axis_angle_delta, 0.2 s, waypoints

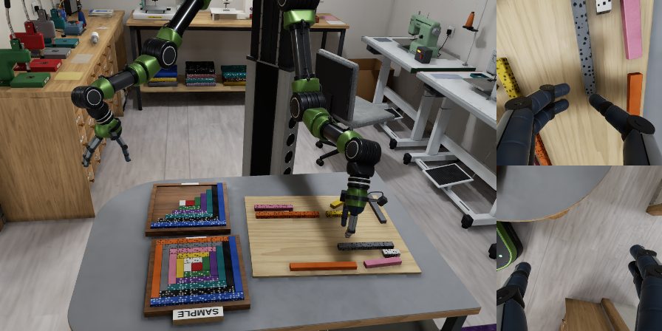R 685 -98 97, 20 2 -98, 96 -22 19, 126, tips 0 -75 146, 12 74 147, -12 74 147. L 381 691 76, -6 -5 -100, 85 52 -8, 25, tips 0 22 146, 12 -21 147, -12 -21 146. Base. Camera 1271 1047 828, -65 -55 -52, -67 75 4

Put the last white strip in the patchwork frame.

right position: 0.0 0.0 0.0
left position: -3.7 7.7 -1.2; rotation: 0.21 -0.18 0.96 9.8; thumb: 0.0 0.0 0.0; index: 0.0 0.0 0.0; middle: 0.0 0.0 0.0
base: 0.0 0.0 0.0
